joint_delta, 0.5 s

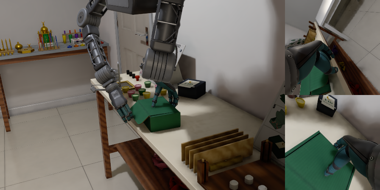R joints -23 17 -65 107 -35 -71 65, 105 26 875, -25 -2 -97, 96 11 -25, 87, tips 13 -4 125, 21 100 126, 4 97 126, -12 95 121. L joints -35 43 -70 100 -69 -21 24, -67 82 826, 37 1 -93, 8 100 5, 36, tips 15 -21 124, 21 -72 126, 4 -72 125, -12 -72 121. Torso joints 594. Base. Camera -488 -1181 1427, 35 87 -35, 92 -40 -5

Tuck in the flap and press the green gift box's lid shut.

R534468544508660410405496t502500500i501498500m500502500r500502500 L482485530480396510562501t500500500i500499500r500498501 B500500500
